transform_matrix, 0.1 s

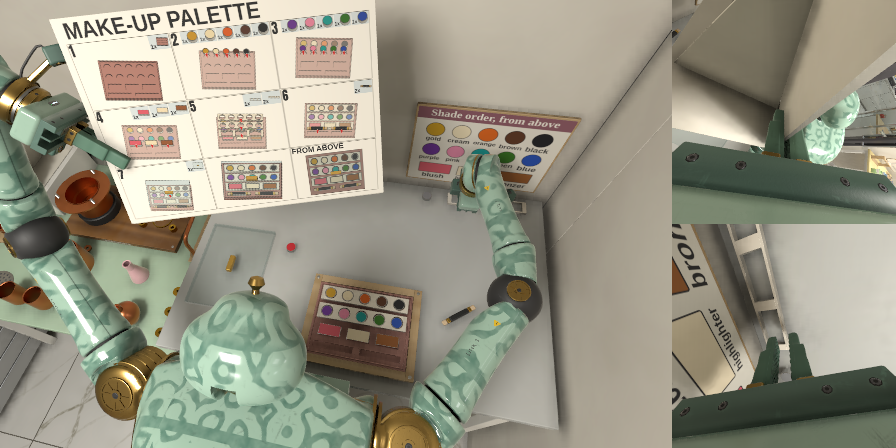R 743 -340 45, 30 2 -95, -95 -1 -30, 14. L 408 248 495, -9 -80 -59, -83 -27 49, 3. Base. Camera 94 -172 935, 50 15 -86, 20 -98 -5
right matrix: 0.019 -0.953 0.302 0.743 -1.000 -0.015 0.016 -0.340 -0.010 -0.302 -0.953 0.045; gripper: 0.014
left matrix: 0.557 -0.826 -0.088 0.408 -0.529 -0.272 -0.804 0.248 0.640 0.494 -0.588 0.495; gripper: 0.003
base: 0.000 0.000 0.000

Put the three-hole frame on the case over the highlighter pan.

right matrix: 0.009 -0.950 0.312 0.744 -1.000 -0.006 0.013 -0.343 -0.010 -0.312 -0.950 0.044
left matrix: 0.552 -0.830 -0.084 0.407 -0.520 -0.264 -0.813 0.248 0.652 0.492 -0.577 0.497; gripper: 0.000
